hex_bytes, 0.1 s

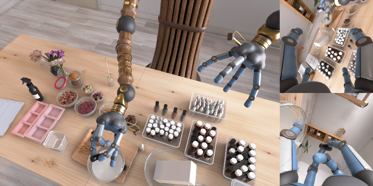R -164 721 251, -35 15 -93, -40 -92 0, 65, tips 0 -110 179, 18 0 180, 0 -25 113, -17 -1 180. L 316 574 473, -60 65 -47, -62 -1 78, 195, tips 0 110 179, 110 0 179, 0 -110 179, -110 0 179. Camera 921, -1 80 60, 100 1 0

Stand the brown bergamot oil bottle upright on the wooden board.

8008008008057FD859ABD800800800800800800800800800800800800800800800800800800000800800800800800800800800800800800800
